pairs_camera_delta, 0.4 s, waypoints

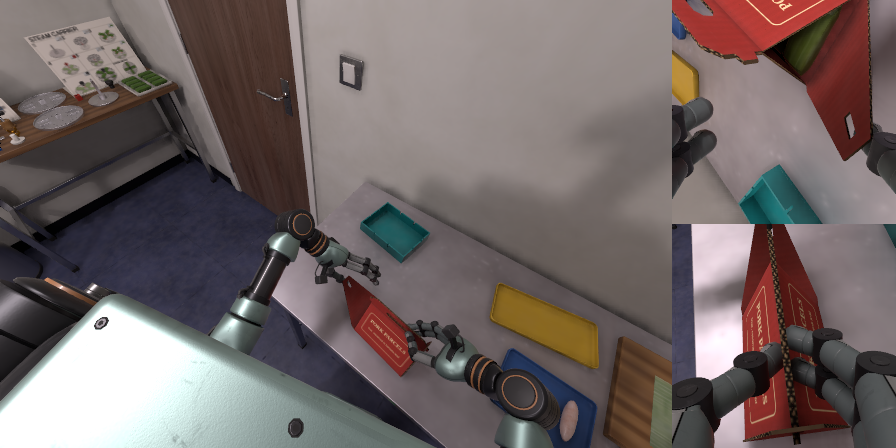R 176 253 619, -51 -8 85, 77 -47 42, 0, tips 0 -6 144, 12 7 146, -12 9 146. L 60 145 710, 65 61 46, -70 25 67, 90, tips 0 55 145, 12 -53 147, -12 -52 147. Base. Camera 1571, 0 -61 -79

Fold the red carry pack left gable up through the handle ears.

R: position x=+1 y=+1 z=+1 rotation rx=-0.1 ry=-0.3 rz=+0.3 thumb thumb_x=+0 thumb_y=+26 thumb_z=-16 index index_x=+0 index_y=-24 index_z=-13 middle middle_x=+0 middle_y=-22 middle_z=-12 | L: position x=+25 y=+14 z=-31 rotation rx=-1.8 ry=+4.9 rz=-3.3 grip=+1 thumb thumb_x=+0 thumb_y=-1 thumb_z=-1 index index_x=+0 index_y=+0 index_z=+0 middle middle_x=+0 middle_y=-1 middle_z=+0 | base forward=+0 left=+0 turn_left=+0.0
